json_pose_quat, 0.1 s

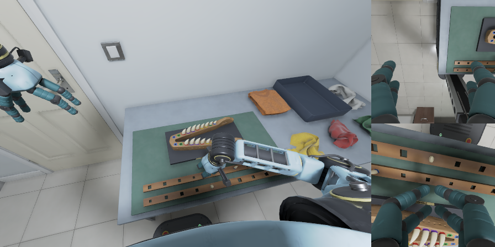R 309 -155 133, 8 2 -100, -20 98 1, 6, tips 19 -12 129, 19 10 128, -19 10 128, -19 -10 128. L 468 301 430, 0 0 -100, 0 -100 0, 112, tips 19 66 131, 19 -66 131, -19 -66 131, -19 66 131. Base. Head -12 52. Camera 127 -15 712, 60 -13 -79, -21 -98 0
{"right": {"position": [0.309, -0.155, 0.133], "rotation": [0.042, -0.100, 0.994, 0.007], "gripper": 0.006, "thumb": [0.019, -0.012, 0.129], "index": [0.019, 0.010, 0.128], "middle": [-0.019, 0.010, 0.128], "ring": [-0.019, -0.010, 0.128]}, "left": {"position": [0.468, 0.301, 0.430], "rotation": [0.000, 1.000, 0.000, -0.001], "gripper": 0.112, "thumb": [0.019, 0.066, 0.131], "index": [0.019, -0.066, 0.131], "middle": [-0.019, -0.066, 0.131], "ring": [-0.019, 0.066, 0.131]}, "base": [0.000, 0.000, 0.000], "head": [-0.210, 0.907]}

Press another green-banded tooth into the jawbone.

{"right": {"position": [0.281, -0.168, 0.103], "rotation": [0.037, -0.004, 0.999, 0.000], "gripper": 0.019, "thumb": [0.019, -0.017, 0.131], "index": [0.019, 0.018, 0.131], "middle": [-0.019, 0.018, 0.131], "ring": [-0.019, -0.018, 0.131]}}
